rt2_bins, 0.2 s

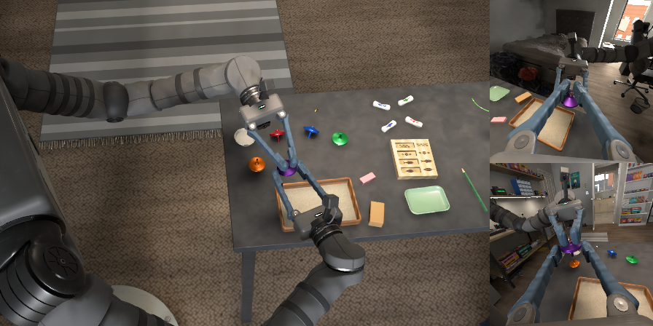R 584 -120 173, 8 100 -6, 100 -8 3, 43. L 584 -112 205, -4 -98 -21, -100 6 -7, 6. Camera 154 -674 1235, 28 49 -83, 88 -48 1

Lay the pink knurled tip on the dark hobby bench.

0 126 135 127 106 121 133 186 126 138 127 152 114 123 224
